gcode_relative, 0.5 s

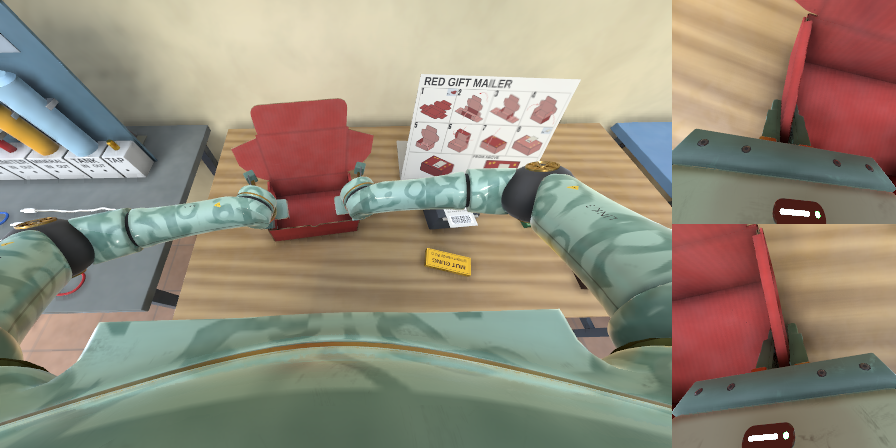R 489 -63 27, 48 0 -88, 12 -99 7, 13. L 463 177 38, 47 8 -88, 12 -99 -3, 10. Base. Camera 118 -1 609, 47 -1 -88, -3 -100 0

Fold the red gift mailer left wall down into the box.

T1 G91 G1 X0.0 Y0.0 Z0.0 A0.0 B0.0 C0.0 S10.0
T2 G91 G1 X-0.2 Y3.9 Z-27.1 A8.5 B0.9 C0.1 S13.8
M100 (base) 0.0 0.1 0.0
